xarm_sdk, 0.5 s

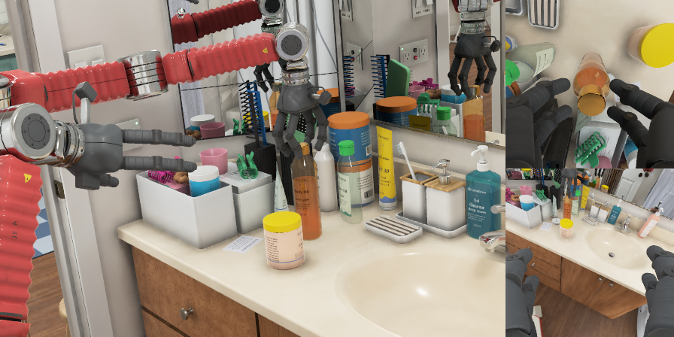R 416 -64 1210, 43 79 -44, 90 -36 24, 126, tips 18 -74 147, 18 74 147, -18 74 147, -18 -74 147. L 579 559 1021, 0 2 -100, -63 -77 -2, 44, tips 19 30 147, 18 -30 146, -18 -30 146, -18 30 146. Camera 753 -1166 1568, -16 93 -32, 99 13 -10
right.set_servo_cartesian([415.9, -64.1, 1210.2, 151.7, -59.9, 93.0])
right.set_gripper_position(850)
right.move_thumb(18.4, -73.8, 146.7)
right.move_index(18.4, 73.6, 146.7)
right.move_middle(-18.4, 73.6, 146.7)
right.move_ring(-18.4, -73.6, 146.7)
left.set_servo_cartesian([578.9, 558.8, 1020.5, -178.9, 0.7, -39.4])
left.set_gripper_position(297)
left.move_thumb(18.7, 29.9, 146.5)
left.move_index(18.4, -30.2, 146.3)
left.move_middle(-18.4, -29.9, 146.4)
left.move_ring(-18.4, 30.2, 146.2)

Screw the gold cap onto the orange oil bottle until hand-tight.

right.set_servo_cartesian([415.9, -64.2, 1210.1, 151.6, -59.9, 93.1])
left.set_servo_cartesian([595.1, 532.0, 1079.8, -171.3, -4.3, -39.7])
left.set_gripper_position(493)
left.move_thumb(18.7, 45.9, 146.5)
left.move_index(18.4, -46.6, 146.3)
left.move_middle(-18.4, -46.3, 146.5)
left.move_ring(-18.4, 46.1, 146.2)
